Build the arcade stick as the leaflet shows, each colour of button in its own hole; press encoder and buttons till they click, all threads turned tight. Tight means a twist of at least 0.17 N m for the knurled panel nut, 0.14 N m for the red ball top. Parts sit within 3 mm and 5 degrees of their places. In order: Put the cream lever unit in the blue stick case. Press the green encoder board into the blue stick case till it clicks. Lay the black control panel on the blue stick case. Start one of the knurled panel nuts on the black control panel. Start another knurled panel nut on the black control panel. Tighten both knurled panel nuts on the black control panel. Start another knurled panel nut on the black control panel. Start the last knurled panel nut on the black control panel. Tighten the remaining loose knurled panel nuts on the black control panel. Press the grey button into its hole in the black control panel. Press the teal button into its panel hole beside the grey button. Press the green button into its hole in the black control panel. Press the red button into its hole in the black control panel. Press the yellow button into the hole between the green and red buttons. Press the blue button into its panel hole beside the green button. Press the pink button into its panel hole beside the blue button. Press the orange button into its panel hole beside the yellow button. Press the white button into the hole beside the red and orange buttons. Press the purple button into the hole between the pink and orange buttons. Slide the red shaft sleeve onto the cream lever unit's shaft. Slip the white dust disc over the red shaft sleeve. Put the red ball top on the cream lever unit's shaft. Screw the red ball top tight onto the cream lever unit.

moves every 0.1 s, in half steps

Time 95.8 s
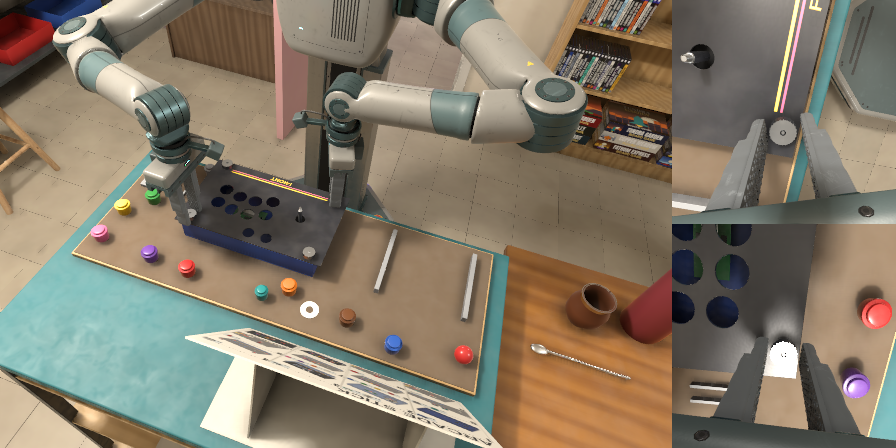C552 R435690401500600500474500404031e379633464 L511690420500600500488500599034e593608401

R501500502500364500500 L500498500500362500500
R501498502500360500500 L502498500500358500500
R501498502500358500500e499476494 L501498502500358500500e501512502
R500498502500356500500 L501498502500358500500
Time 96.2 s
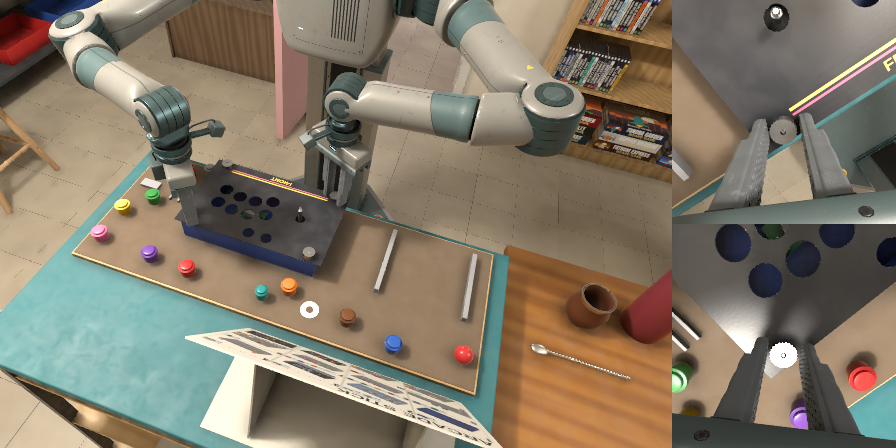C552 R435690401500600500548500412031e379630464 L512690420500600500422500562031e593610401

R500498502500356500500 L500496502500358500500
R500498502500356500500 L500498502500358500500
R500498502500356500500 L500498502500356500500e500512500
R499498504500356500500 L500500502500356500500
